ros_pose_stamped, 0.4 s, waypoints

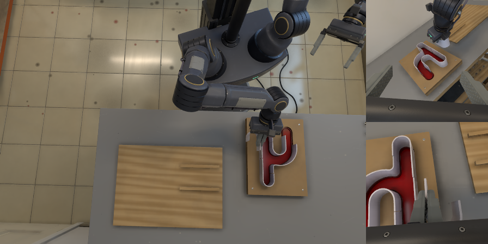R 481 -87 133, 53 -21 -82, -38 -93 0, 2. L 283 199 316, 62 -67 -41, -78 -47 -42, 110. Base. Camera 503 -416 1181, -18 6 -98, 31 95 0
right_pose: {position: {x: 0.4807, y: -0.0867, z: 0.1325}, orientation: {x: 0.936, y: -0.184, z: 0.293, w: 0.056}}
right_gripper: {position: 0.0020}
left_pose: {position: {x: 0.2833, y: 0.1992, z: 0.3162}, orientation: {x: 0.669, y: -0.508, z: 0.534, w: 0.095}}
left_gripper: {position: 0.1100}
base: {forward: 0.0000, left: 0.0000, turn_left: 0.000}

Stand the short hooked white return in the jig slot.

right_pose: {position: {x: 0.5004, y: 0.0811, z: 0.1227}, orientation: {x: 0.939, y: -0.166, z: 0.296, w: 0.053}}
right_gripper: {position: 0.0000}
left_pose: {position: {x: 0.2832, y: 0.1991, z: 0.3162}, orientation: {x: 0.668, y: -0.509, z: 0.535, w: 0.094}}
